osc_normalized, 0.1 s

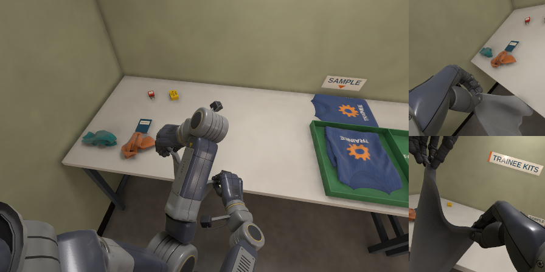R 443 33 252, 50 44 -74, 83 -2 55, 0, tips 16 38 125, 20 51 126, 3 49 126, -12 47 122, -28 49 110. L 471 176 368, 4 9 -100, -34 -94 -10, 0, tips 14 -43 122, 21 -58 125, 4 -57 125, -13 -53 122, -27 -53 109. Base. Head 10 50. Camera 109 14 890, 63 11 -77, 17 -98 0

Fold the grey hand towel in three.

[0.017, -0.031, 0.003, -0.065, 0.019, 0.006, 1.00, 0.000, 0.000, 0.000, 0.000, 0.000, 0.000, 0.000, 0.000, 0.000, 0.000, 0.000, 0.000, 0.000, 0.000, 0.000, 0.006, 0.003, -0.060, -0.013, 0.004, 0.043, 1.00, 0.000, 0.000, 0.000, 0.000, 0.000, 0.000, 0.000, 0.000, 0.000, 0.000, 0.000, 0.000, 0.000, 0.000, 0.000, 0.000, 0.000, 0.000, 0.000, 0.000]
